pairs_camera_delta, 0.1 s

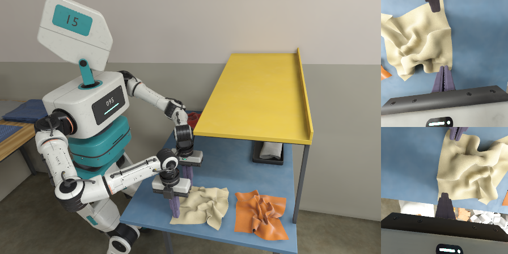R -54 326 1029, 9 85 52, 96 7 -28, 0. L -6 241 1164, 9 85 52, -96 -7 27, 2. Base. Camera 841, -9 -85 -52

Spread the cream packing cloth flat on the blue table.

R: position x=+1 y=+1 z=-2 rotation rx=+0.0 ry=+0.0 rz=+0.1 grip=+36 | L: position x=+0 y=+0 z=+0 rotation rx=-0.1 ry=+0.0 rz=+0.0 grip=+2 | base forward=+0 left=+0 turn_left=+0.0
